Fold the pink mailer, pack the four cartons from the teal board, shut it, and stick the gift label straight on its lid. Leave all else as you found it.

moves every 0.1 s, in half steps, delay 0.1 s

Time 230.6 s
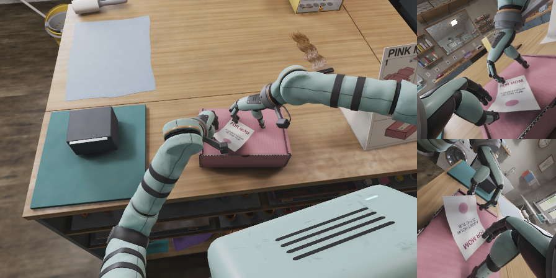C558 R526664369499600501406499534062t507487602i517561605m503562605e610602326 L505661357527595514491517402023t513479605i518444605m504443606e455674287

L503494495512498499500
L502498496
hold
hold
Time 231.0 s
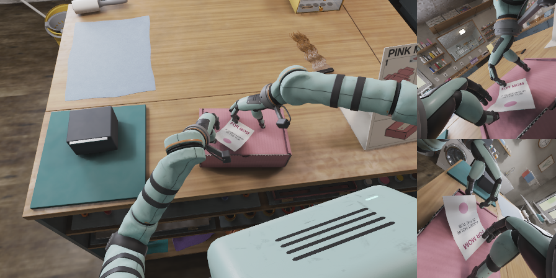C558 R526664369499600501406499534063t507487602i517561605m503562605e610602326 L505660356527593524493527404023t513479605i518444605m504443606e454676285

Rm500499500
hold
L503498500
L504500502
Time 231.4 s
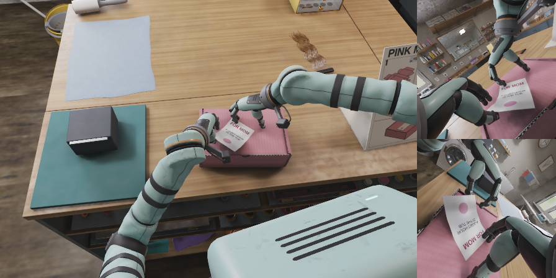C558 R526664369499600500406499534062t507486602i517561605m503562605e610602326 L505660356527593524493526404023t513479605i518444605m504443606e454676285

Rm500500501
hold
hold
L502496493513506500500t500498500i500501500m500501500
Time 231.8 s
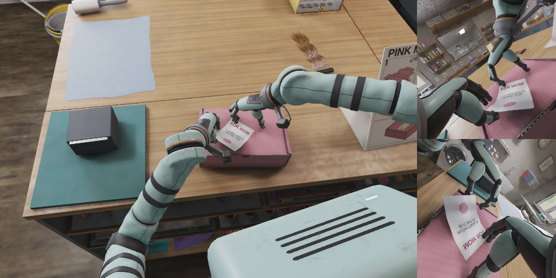C558 R526664369499600500406499534062t507486602i517561605m503562605e610602326 L506660356527593524493526404023t513479605i518444605m504443606e454676285

L507496487526514497500
L508496484530518497500
L508496484530518497500
Rm500499500 L507496487530518497500
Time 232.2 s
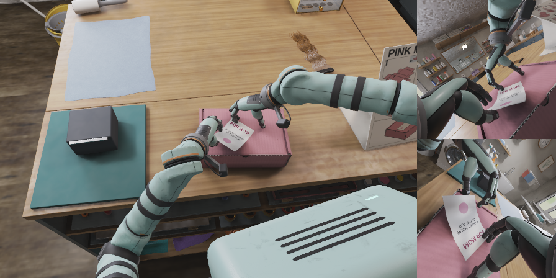C558 R526664369499600501406499534063t507486602i517561605m503562605e610602326 L507660354531588537484544411020t513477605i518445605m504444606e450679279

L507498487532518498500
L509500485532518498500
L509502485530518497500
L507502487530518497500
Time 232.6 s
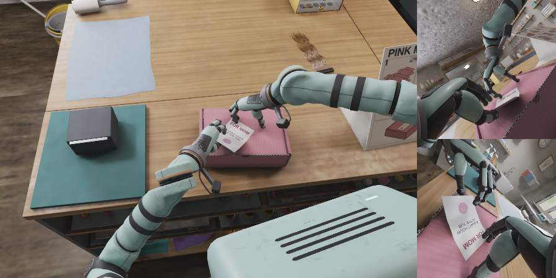C558 R526664369499600500406499534062t507486602i517561605m503562605e610602326 L509659351537577552473563427020t513477605i518445605m504444606e443682271

L507502487530518497500
L507502487530520497500
L507502487528518496500
L507502492518510496500
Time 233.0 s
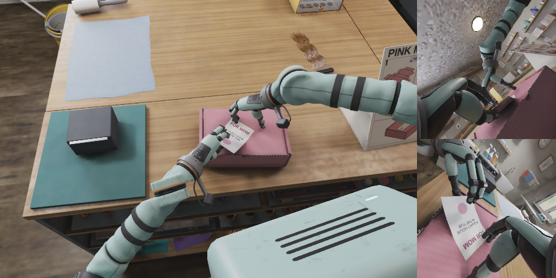C558 R526664369499600500406499534062t507486602i517561605m503562605e610602326 L511660349546563563465578448020t513477605i518445605m504444606e436682264

Ri500501501 L503500498
hold
hold
Ri500499500m500500501 L500500500t500494500i500505500m500506500
L500502500
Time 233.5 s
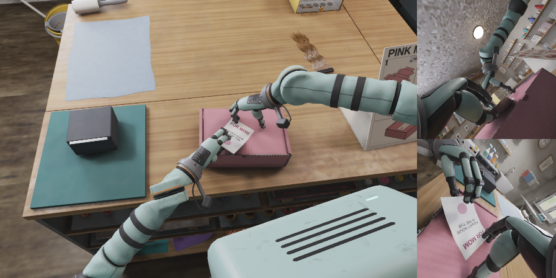C558 R526664369499600500406499534062t507486602i517561606m503561605e610602326 L511660348549559565465581453020t513477605i518445605m504444606e434682262

Ri500499500 L500502500t500493500i500505500m500506500
L500502500t500494500i500505500m500506500
L503502500t500494500i500505500m500506500
Rm500502500 Lt500494500i500505500m500506500
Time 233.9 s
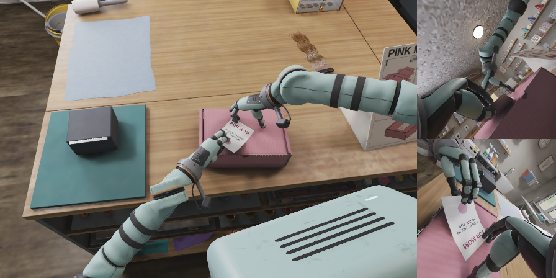C558 R526664369499600500406499534062t507486602i517561605m503561605e610602326 L511661348549559565465581453007t513470605i518450605m504451606e434682261

Lt500495499i500506500m500506499
Rm500502501 Lt500496498i500503499m500502499
Rm500501501 Lt500491497i500505498m500503498
R502506499 Lt501486495i499507496m500504497
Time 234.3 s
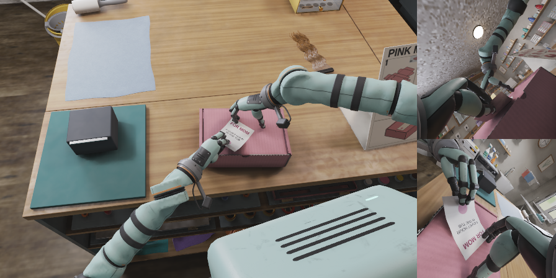C558 R526664369499600500406499534062t507486602i518561605m503561605e610602326 L511661349549559565465581453000t513466605i518455606m503456606e434682261

R502490499i500500501 Lt501485494m500505497
R508470501i500501500 L499498498t502483494i499508496m500506498
R539450505i500500499 Lt501485494
R570444509i500500499 L499494496t501486495i500511496
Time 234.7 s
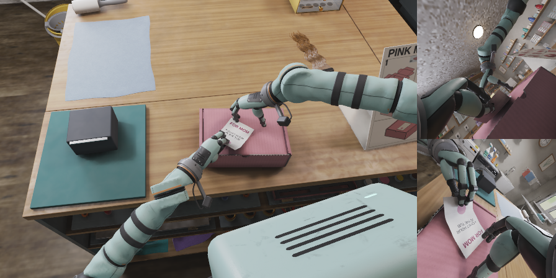C558 R527662369500600500406500534063t507486602i518561606m503562606e610601326 L511661349549559564465581452000t513464604i517455605m503456605e434682261

R568458505 L503486498505500496500m501506497
R551474503500502500500 L504476502509500493500
R537484502 L502468509511500491500
R531486501499504498500 L503462510509500493500
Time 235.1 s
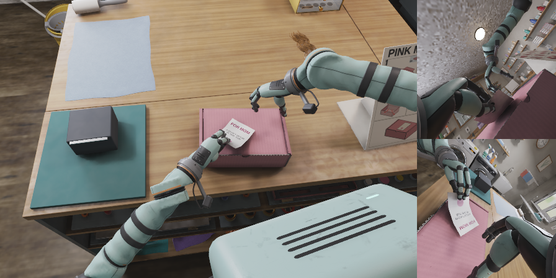C558 R540653371500600500406500535063t507486602i518561605m503562606e620599321 L512658349550555567467583455000t513464605i518456606m503456606e435682261

R530486499 L508464514506500495500
R529488498500504500500e511490491 L514468515
R524490499500504500500e509494493 L513472513
R520490497500504500500e511496491 L511474511
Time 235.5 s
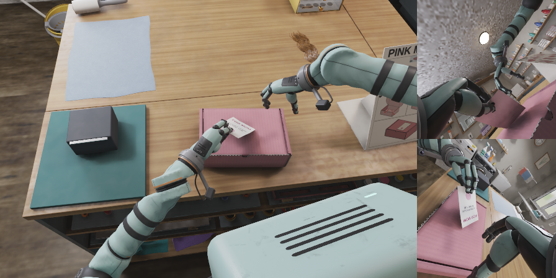C558 R547651372500600500407500537063t507486602i518561605m503562606e625597318 L513651353552550569470586460000t513464605i518456606m503456606e438682266

R515492496500504500500 L507474505
R512494496500504500500 L502476499
R508496494500504500500 L498478497
R503496495500504500500 L499478498
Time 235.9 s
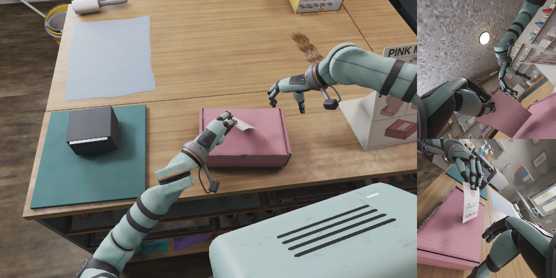C558 R551650372500600500408500540063t507486602i518561605m503562606e627596316 L515646354552550569470586460000t513464605i518456606m503456606e439680270

R502496496
L499494498
hold
hold
